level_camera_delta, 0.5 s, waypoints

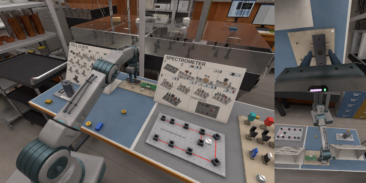R -37 561 860, 1 100 0, 44 0 90, 56. Base. Camera 595, -1 62 78, 100 1 0

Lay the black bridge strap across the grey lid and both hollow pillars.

R500500500500499501477 B500500500
